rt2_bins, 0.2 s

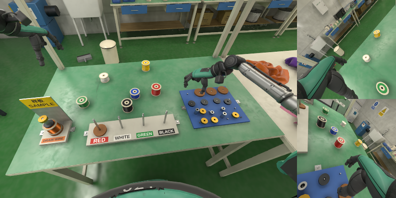R 532 -314 77, 0 1 -100, 69 72 1, 72, tips 15 3 124, 24 90 126, 6 90 125, -10 40 66, -21 39 60. L 624 322 268, 0 -1 -100, -96 29 -1, 96, tips 15 12 123, 24 -105 124, 6 -106 125, -10 -40 66, -21 -39 60. Base. Head -8 49. Camera 95 -11 569, 62 -9 -78, -13 -99 1

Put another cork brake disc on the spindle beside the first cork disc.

0 137 99 113 128 128 128 64 128 128 128 128 128 128 128 128 128 128 128 128 128 128 128 128 128 128 128 128 128 0 128 128 128 128 128 128 128 128 128 128 128 128 128 128 128 128 128 128 128 128
